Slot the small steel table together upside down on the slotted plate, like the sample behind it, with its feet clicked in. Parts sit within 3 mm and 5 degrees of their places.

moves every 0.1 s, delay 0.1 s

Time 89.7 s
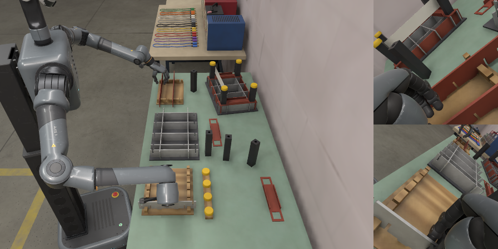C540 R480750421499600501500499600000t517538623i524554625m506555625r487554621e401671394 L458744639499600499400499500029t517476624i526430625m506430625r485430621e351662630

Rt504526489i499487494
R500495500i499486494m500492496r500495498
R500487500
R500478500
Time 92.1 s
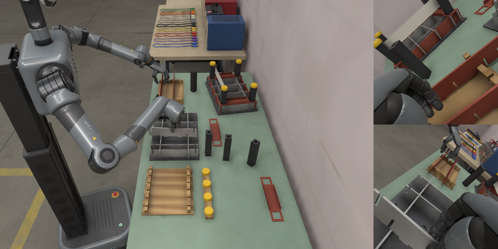C540 R482729515498600502498498600000t517540623i524555625m506554624r487553620e429683418 L458744639499600499400499500029t517476624i526430625m506430625r485430621e351662630

R501499555
R501499555
R501498555501500499500
R501499555
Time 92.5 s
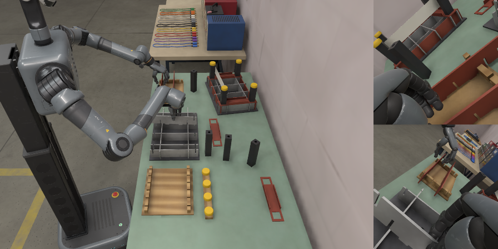C540 R483729539498600502497497600000t517540623i524555625m506554624r487553620e437686436 L458744639499600499400499500029t517476624i526430625m506430625r485430621e351662630

R501499554501500500500
R501499554
R501498555502500500500
R501500551
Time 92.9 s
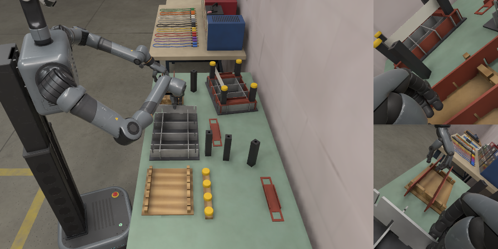C540 R483729559498600503497497600000t517540623i524555625m506554624r487553620e443685456 L458744639499600499400499500029t517476624i526430625m506430625r485430621e351662630

R500503543
R500507531
R500512516
R501511505
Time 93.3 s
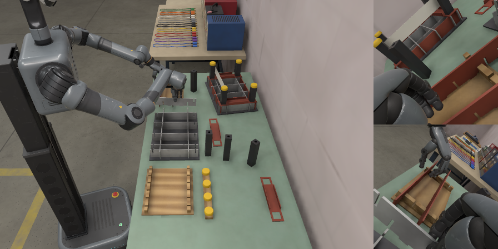C540 R483732579498600504496496600000t517540623i524555625m506554624r487553620e444681474 L458744639499600499400499500029t517476624i526430625m506430625r485430621e351662630

R501505500
R500500499
hold
hold
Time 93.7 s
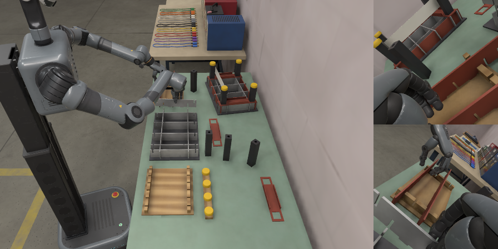C540 R483734580498600504497496600000t517540623i524555625m506554624r487553620e443681476 L458744639499600499400499500029t517476624i526430625m506430625r485430621e351662630

hold
R499503499499496500500
R499507498498494499500
R499506499499495499500
R500504499499498500500
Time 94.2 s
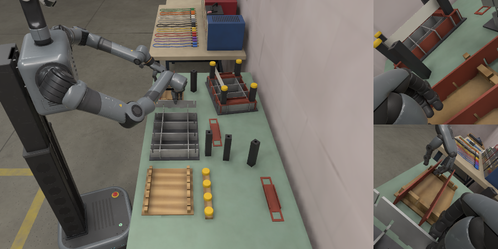C540 R483736579498600503492497600000t517540623i524555625m506554624r487553620e443681477 L458744639499600499400499500029t517476624i526430625m506430625r485430621e352662630

R500504500
R500507499
R499509499
R499511500
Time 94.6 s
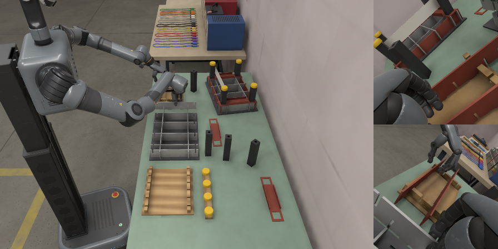C540 R483739579498600502490498600000t517540623i524555625m506554624r487553620e443680478 L458744639499600499400499500029t517476624i526430625m506430625r485430621e351662630

R499512500
R499510500
R500506500
R500502501
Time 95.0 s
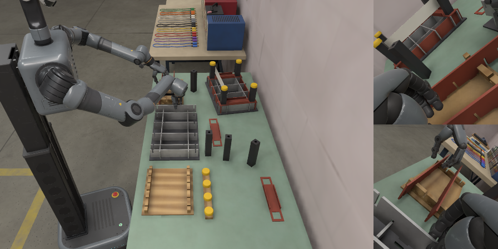C540 R483744579498600501490498600000t517540623i524555625m506554624r487553620e442681480 L458744639499600499400499500029t517476624i526430625m506430625r485430621e351662630

R500500500
R499501499
R500503499
R500505499
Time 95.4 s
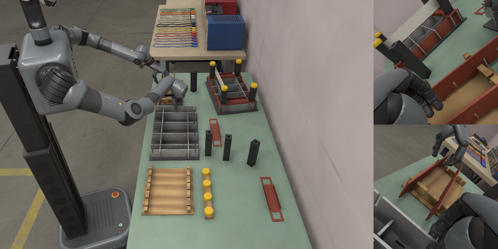C540 R483745579498600502490498600000t517540623i524555625m506554624r487553620e442681480 L458744639499600499400499500029t517476624i526430625m506430625r485430621e351662630

R500507500
R499508500
R500506500
R500504500
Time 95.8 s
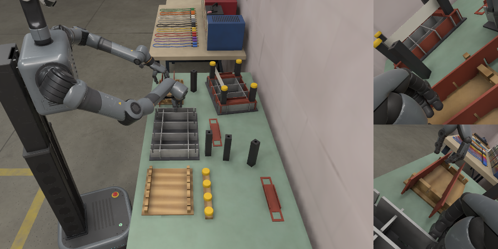C540 R483749579498600502490498600000t517540623i524555625m506554624r487553620e441681482 L458744639499600499400499500029t517476624i526430625m506430625r485430621e351662630

R500503500
R499502499
hold
hold
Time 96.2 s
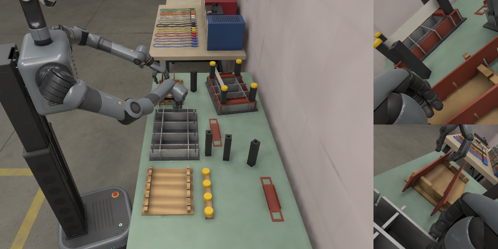C540 R483750579499600502490498599000t517540623i524555625m506554624r487553620e440681483 L458744639499600499400499500029t517476624i526430625m506430625r485430621e351662630

R500501500
hold
hold
L500506499t500496500i500503500m500503500r500502500
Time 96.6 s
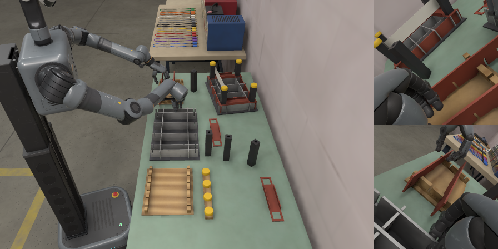C540 R483750579499600502490498600000t517540623i524555625m506554624r487553620e440681483 L458744639499600499400499500029t517476624i526430625m506430625r485430621e352662630

Rt503523490i499483492m500492496 L500512499t500494500i499506500m500505500r500504500
L500513499m500505500
L500511500t500495500i499506500m500505500r500504500
L500507500t500496500i499506500m500505500r500504500
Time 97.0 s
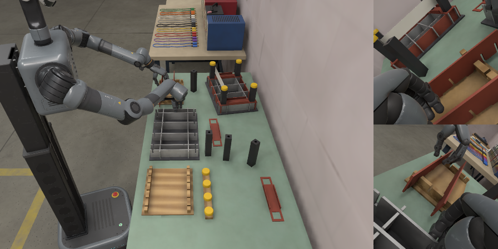C540 R483750579499600502490498600000t517540623i524555624m506554624r487553620e440681483 L458748639499600499400499500019t517471624i525436625m506435625r486434621e352664629

L500504500t500496500i499506500m500505500r500504500
L500502500t500495500i499506500m500506500r500504500
Lt500495500i499506500m500506500r500504500
Lt500495500i499507500m500506500r500504500
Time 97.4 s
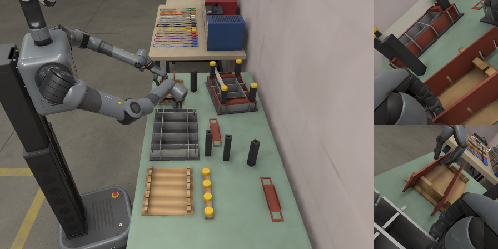C540 R483750579499600502490498600000t517540623i524555624m506554624r487553620e440681483 L458750639499600499400499500006t517466624i524443625m506442625r486439621e353666629

Lt500495500i500504500m500506500r500504500
Lt500496499i500505498m500502499r501506500
Lt501486495i499510496m500503498r501510500
Lt503477490i499513494m500505496
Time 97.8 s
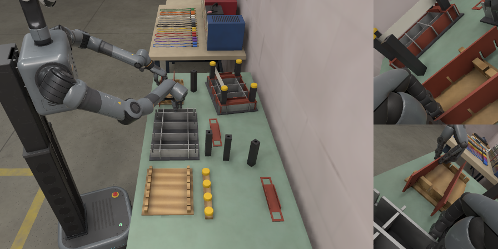C540 R483750579499600502490498600000t517540623i524555624m506554624r487553620e440681483 L458750639500600499400500500000t517464624i524447625m506446625r487445621e353666629

Lt504474488i499514493m500506496
Lt504474488i499513493m500505497r500505498
hold
R500502499t502517493i499487495m500494497r500499500 L500499500m500504498
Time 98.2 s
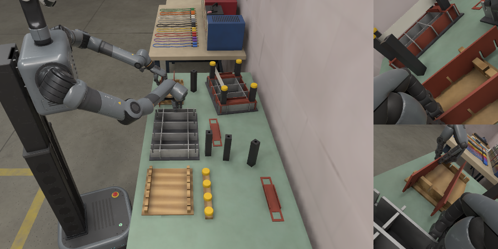C540 R483750579498600502490498600000t517540623i524555624m506554624r487553620e440681483 L458750639499600499400499500000t517463623i524448625m506447624r487448622e353666629

R500501499t500506498i500496498m500498499 L500492500
Rt500499500i500501500m500501500r500501500 L500484500
R501500499t500499500i500501500 L501474500
R500500499t500499500i500502500m500502500r500502500 L501466498500499500500t504476490r501507497
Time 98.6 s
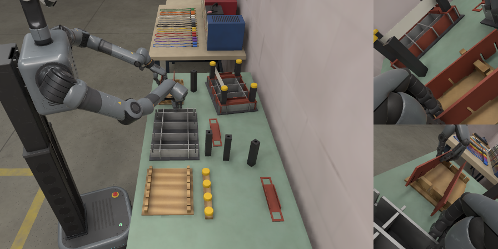C540 R483751579498600502490498599000t517538624i524556625m506555624r487554621e440682483 L458748639499600499400499500000t517462623i524447625m506447624r487447622e352664629

Rt500498500i500502500m500503500r500503500 L500462490
Rt500494500i501506500m500506500r499506500 L500463480
R500495500t500489500i501510500m500511500r499510500 L500474465i499517493
R500490500t500485500i501514500m500515500r499515501 L500486453
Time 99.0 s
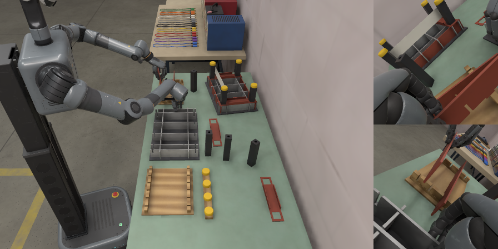C540 R483751579498600501490498599010t517534624i525561625m506560624r486559620e440681483 L458732633499600500400499499000t518461623i524446625m506447624r487450621e348658632

R501480498t500483500i502516500m500516500r498518501 L500495446
R501472494t500482500i502517500m500517500 L501497446
R503469480500505499500t500482499i502517500m500516500r498517500 L500497446
R505471465500510499500t500488500i501510500 L499498446e505518493
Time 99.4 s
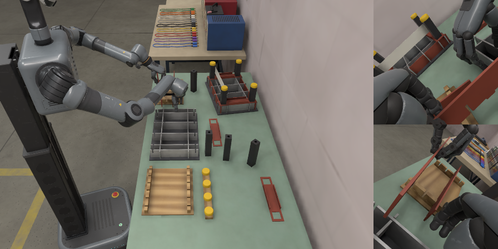C540 R483741578499600502491498600051t517513624i527581625m506581624r485578621e442681479 L458730611499600500400499499000t518461623i524446625m506447624r487450621e347662630

R507474453500513500500t500494500 L499497446
R509477449500514501500i500501500 L500497446
R509480447499515501500 L500497446
R509480447499515500500 L500498447
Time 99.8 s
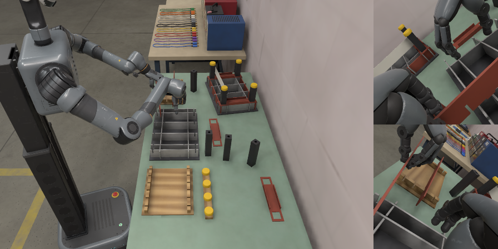C540 R487731558499600502511498599068t517504624i527588625m506589624r484589621e442686458 L458729588500600500400500499000t518461623i524446625m506447624r487450621e350671626

R510482447499515500500 L499498447
R510486446499515500500 L499497447
R509487446500515500500 L500497447
R509486446500515501500 L500497447499501500500e523520479
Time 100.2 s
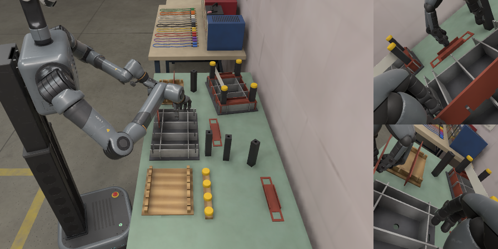C540 R491724536500600502533498594068t517504624i527589625m506589624r484589621e437688439 L458729566500600500400500499000t518461623i524446625m506447624r487450621e357682618

R509483447499515501500 L499497447t502477490i499518492m500503499e524518477
R510481448499515500500 L499498449e523517475
R509480449499515500500 L499500456500500500500e520515476
R508481451499514501500 L499504465e516512479
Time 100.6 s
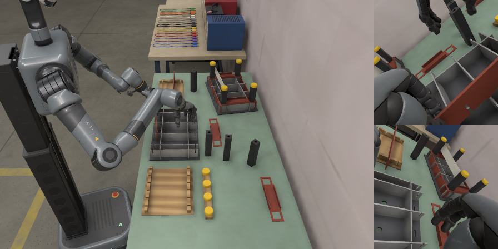C540 R495717516500600502551498586068t517504624i527589625m506589624r484589621e429687424 L458729546500600499400500499000t517461623i524446625m506447624r487450621e367691608

R507484458499512501500 L500508478e508508486
R506487466499510500500 L500511490e502504492
R505491474499508500500 L499508497e499501497
R503495480500506500500 Le499500500
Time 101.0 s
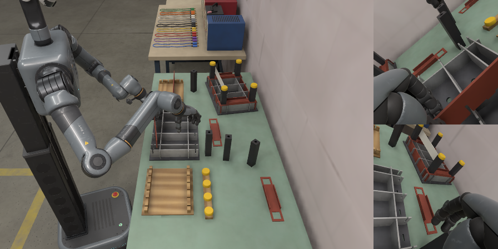C540 R499710496500600502567499574068t517504624i527589625m506589624r484589621e423684414 L458733536499600499400499499000t517461623i524446625m506447624r487450621e371695602

R501498489
R500499496
hold
hold
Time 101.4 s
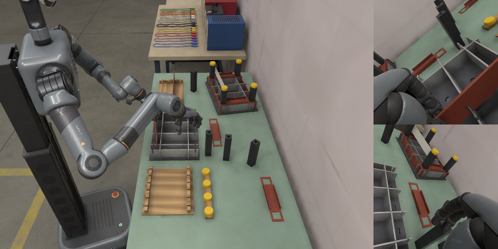C540 R500709492500600502570499572068t517504624i527589625m506589624r484589621e421683411 L458733535500600499400500499000t517461623i524446625m506447624r487450621e371695601

L500500501500504498500
L500503500500508497500r500505497
L499504500500509497500
L499504501500509497500
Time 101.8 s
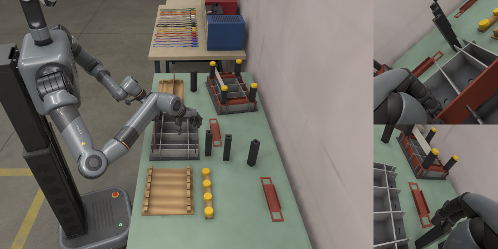C540 R500709492500600502570499572068t517504624i527589625m506589624r484589621e421683411 L458734536502600499400502507000t517461623i524446625m506447624r487450621e370694603

L499503501500506498500
L499503501
L500505500
L500509499
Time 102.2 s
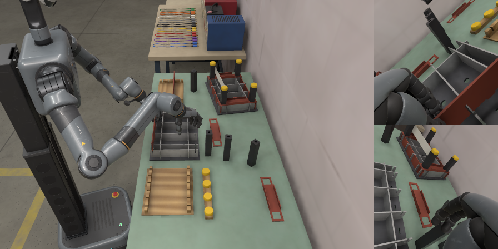C540 R500709492500600502570499572068t517504624i527589625m506589624r484589621e421683411 L458736536504600499401505514000t517461623i524446625m506447624r487450621e368693605

L499511499
L499511500
L500511500
L500509500
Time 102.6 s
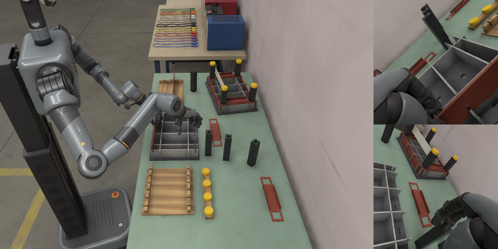C540 R500709492500600502570499572068t517504624i527589625m506589624r484589621e421683411 L458742536504600499401505514000t517461623i524446625m506447624r487450620e367694604

L500506500
L500502500
L499501500
L498501500
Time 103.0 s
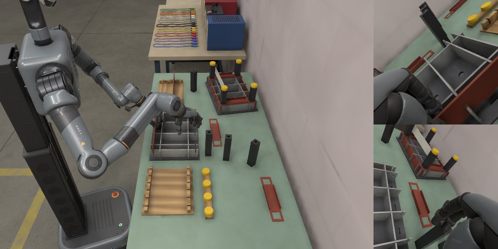C540 R500709492500600502570499572068t517504624i527589625m506589624r484589621e421683411 L458745536505600499401505514000t517461623i524446625m506447624r487450620e367695603

L499502500
L499503500500500500500
L501501500
Lm500502500r500504498
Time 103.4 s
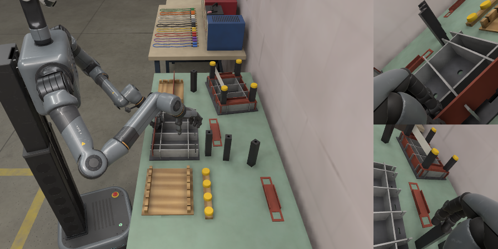C540 R500709492500600502570499572068t517504624i527589625m506589624r484589621e421683411 L458746536504600499401505513000t517461623i524446625m506447624r487450620e366695603

L500497500
hold
L500498500
L500502500
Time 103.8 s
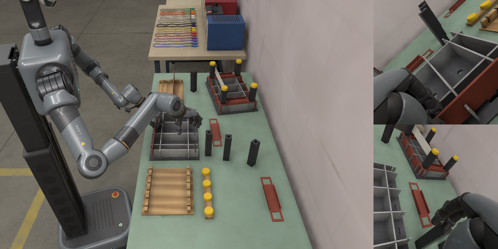C540 R500709492500600502570499572068t517504624i527589625m506589624r484589621e421683411 L458746536505600499401505513000t517461623i524446625m506447625r487450620e366695603

L500506500e501500501
L500508500e501500500
L500507500e500501499
L500505500e499501499
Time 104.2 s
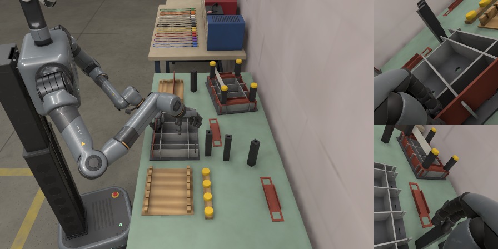C540 R500709492500600502570499572068t517504624i527589625m506589624r484589621e421683411 L458749536505600499401505513000t517461623i524446625m506447625r487450620e366695603

L500504500
hold
hold
L498501501499500492500t501483493i499514494m500502499r500503498
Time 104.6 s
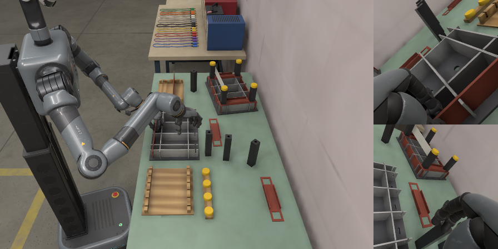C540 R500709492500600502570499572068t517504624i527589625m506589624r484589621e421683411 L458751535505600499401505514000t517461623i524446625m506447625r487450620e366695602

L496500501498500486500t500494498i500505498m500501499r500501500
L495500501499500489500t500501500i500499500m500499500r500499500
Lt500501500i500499500m500498500r500499500
Lt500502500i500499500m500498500r500499499
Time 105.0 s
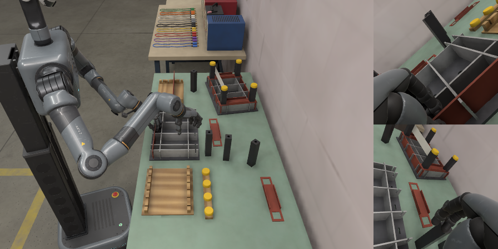C540 R500709492500600502570499572068t517504624i527589625m506589624r484589621e421683411 L457751536519598497403519513001t517463623i524444626m506446625r487448621e359697602

L499500500t500502500i500499500m500498500r500498500
L499497500t500506500i501494499m500493500r499492500
L499491500t500511500i501487499m500489500r499488500
L500481501t500512500i501487499m500487500r499485500
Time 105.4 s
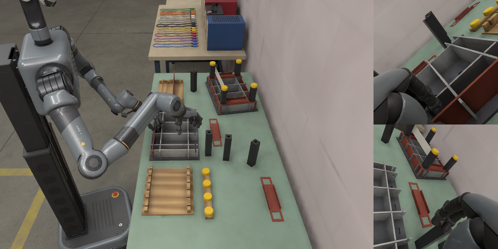C540 R500709492500600502570499572068t517504624i527589625m506589624r484589621e421683411 L457750536519598497403519513007t517466623i524442625m506443625r487445621e359697602

L501474505t500507500i501492500
L504476521500499501500e503485519
L508483538500499502500r500498500
L511490550500498503500
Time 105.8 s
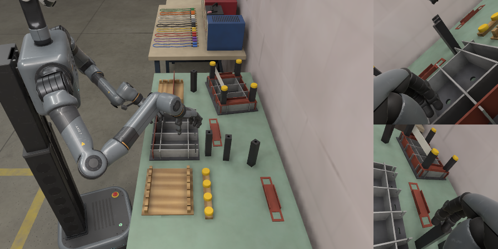C540 R500709492500600502570499572068t517504624i527589625m506589624r484589621e421683411 L458740542518598497402518512030t517476623i526429625m506430625r485431621e359694606

L511496555500498503500
L511499556500498503500i500501500
L511499555501497503500
L512499555501497503500e501473521
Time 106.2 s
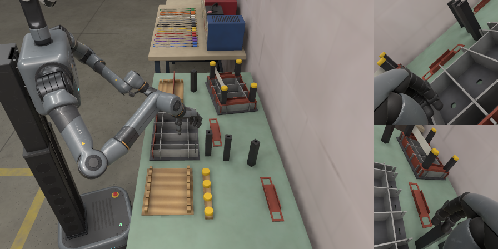C540 R500709492500600502570499572068t517504624i527589625m506589624r484589621e421683411 L463739565514599498401514510030t517476623i526430625m506430625r485430621e358684617

L512499555500498503500
L512499556500498503500
L511498556500498503500
L511498555500497503500
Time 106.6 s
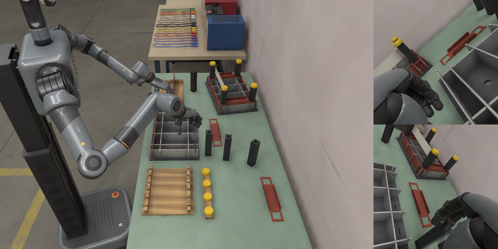C540 R500709492500600502570499572068t517504624i527589625m506589624r484589621e421683411 L468739589509600499401509507030t517476623i526430625m506430625r485430621e359672625

L511498555501497503500
L511499555501498503500
L512499556500498503500
L512499555500498502500
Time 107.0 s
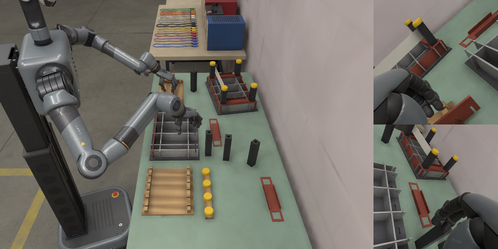C540 R500709492500600502570499572068t517504624i527589625m506589624r484589621e421683411 L472739612504600499400504503030t517476623i526430625m506430625r485430621e362663629

L511499554501497502500
L509501547500497502500
L508504538500498502500
L505509525
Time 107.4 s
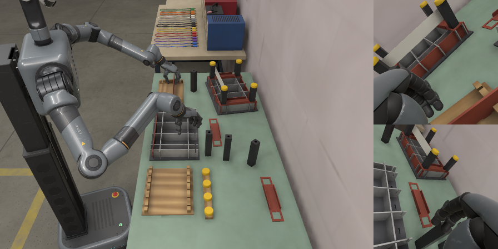C540 R500709492500600502570499572068t517504624i527589625m506589624r484589621e421683411 L477739634501600499400501500030t517476623i526430625m506430625r485430621e368657630

L502512513
L501509505
Le504498500
hold
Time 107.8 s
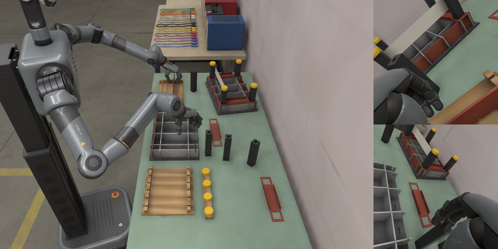C540 R500709492500600502570499572068t517504624i527589625m506589624r484589621e421683411 L478743639500600499400500500030t517476623i526430625m506430625r485430621e373658629

L499499500500500501500
hold
L500500500
hold
hold
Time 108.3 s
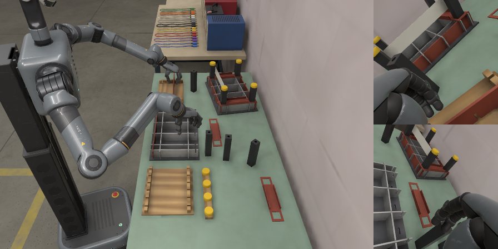C540 R500709492500600502570499572068t517504624i527589625m506589624r484589621e421683411 L478743639499600499400499500030t517476623i526430625m506430625r485430621e373657629

L500506499t500496501i499506500m500506500r500504500
L500513499
L499514499t500495500i499506500m500506500r500504500
L500511499t500494500i499506500m500506500r500504500
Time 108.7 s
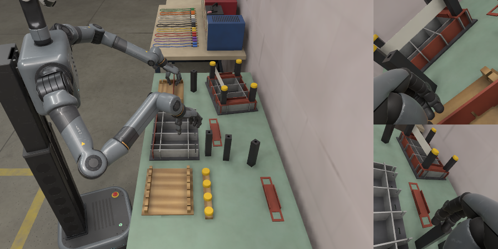C540 R500709492500600502570499572068t517504624i527589625m506589624r484589621e421683411 L478747639499600499400499500021t517473624i525436625m506435625r486433621e374659628

L500508500t499494500i499506500m500506500r500504500
L500505500t500495500i499506500m500506500r500504500
Lt500494499i499507499m500506499r500504500
Lt500494499i499507499m500506499r500504500
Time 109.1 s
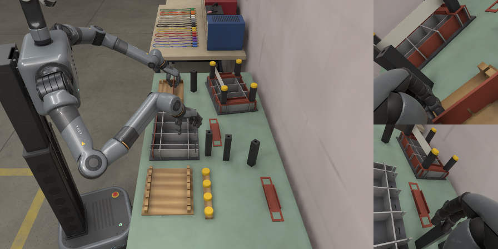C540 R500709492500600502570499572068t517504624i527589625m506589624r484589621e421683411 L478750639499600499400499500007t517467624i524443625m506442625r486438621e375661627

Lt500495500m500506500r500505500
Lt500497499i500502499m500501500r501506500
L499500500t501487495i499507497m500502498r501509500
Lt503478490i499512494m500504496
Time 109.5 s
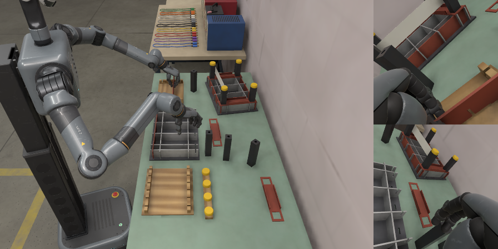C540 R500709492500600502570499572068t517504624i527589625m506589624r484589621e421683411 L478750639499600499400499500001t517464624i524446625m506446625r487444621e375661627

Lt503476489i499514494m500506496r500504498
Lm500507497r500506497
Lt503477490
Li499514494r500505498
